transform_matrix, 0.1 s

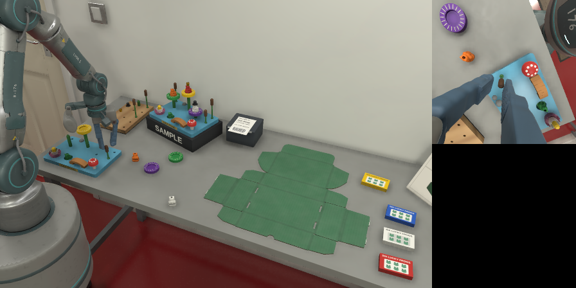R 416 27 82, -1 1 -100, -72 70 1, 22. Base. Camera -438 -874 901, 73 37 -57, 45 -89 -1
matrix: -0.695 -0.718 -0.012 0.416 -0.719 0.695 0.008 0.027 0.003 0.014 -1.000 0.082; gripper: 0.022
base: 0.000 0.000 0.000

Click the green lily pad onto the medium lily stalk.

matrix: -0.732 -0.681 -0.018 0.424 -0.681 0.732 0.014 0.014 0.004 0.023 -1.000 0.099
